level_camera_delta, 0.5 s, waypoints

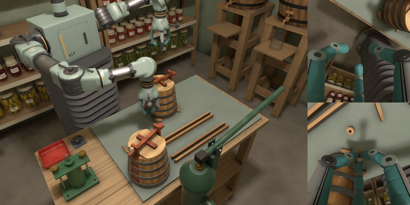R -49 720 786, 0 100 0, -91 1 41, 8, tips 0 -10 146, 11 6 146, -11 6 146. L 17 564 1144, 0 100 0, 10 0 -99, 44, tips 0 30 147, 26 -15 147, -26 -15 146. Base. Camera 856, -3 65 76, 100 4 0

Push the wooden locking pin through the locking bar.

R481388574500500501492t500506497i491495495m509495495 L500500500500500500499t500500500i500500500m500500500 B500500500
